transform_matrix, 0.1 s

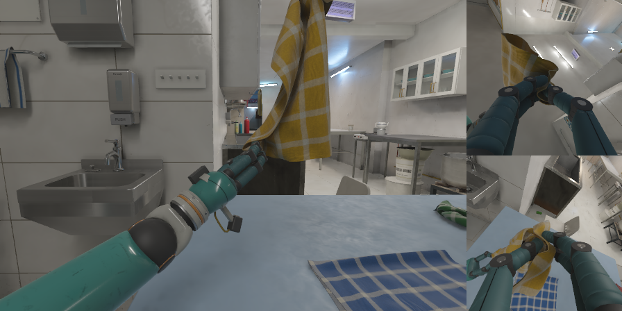R 618 -142 1352, 82 -1 -57, 28 -86 42, 0, tips 0 -9 146, 12 4 148, -12 6 147. L 631 -41 1047, 57 -66 48, 81 53 -24, 0, tips 0 3 146, 12 -3 148, -12 -5 147. Base. Head 0 9. Camera 201 0 1106, 99 0 -15, 0 -100 0
right matrix: 0.496 0.278 0.823 0.618 0.503 -0.864 -0.011 -0.142 0.708 0.419 -0.568 1.352; gripper: 0.000; thumb: 0.000 -0.009 0.146; index: 0.012 0.004 0.148; middle: -0.012 0.006 0.147
left matrix: 0.091 0.814 0.574 0.631 -0.531 0.527 -0.664 -0.041 -0.843 -0.244 0.480 1.047; gripper: 0.000; thumb: 0.000 0.003 0.146; index: 0.012 -0.003 0.148; middle: -0.012 -0.005 0.147
base: 0.000 0.000 0.000
head: -0.002 0.149

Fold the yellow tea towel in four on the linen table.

right matrix: 0.490 0.289 0.823 0.619 0.502 -0.865 0.005 -0.146 0.713 0.411 -0.568 1.341; thumb: 0.000 0.018 0.130; index: 0.012 -0.018 0.135; middle: -0.012 -0.015 0.136
left matrix: 0.043 0.784 0.619 0.628 -0.587 0.521 -0.620 -0.029 -0.808 -0.336 0.483 1.058; thumb: 0.000 -0.023 0.130; index: 0.012 0.020 0.135; middle: -0.012 0.016 0.136
